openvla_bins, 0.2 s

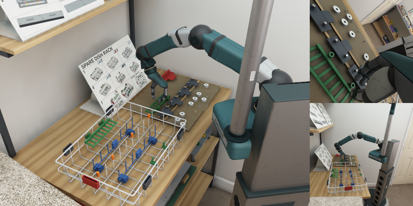R 11 -27 1606, -21 86 47, 91 34 -22, 18, tips 15 31 124, 23 63 125, 7 63 125. Base. Camera 998, 0 -81 -58

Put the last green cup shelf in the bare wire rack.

137 128 141 130 156 131 46 128 128 128 128 128 128 128 128 128 128 128 128
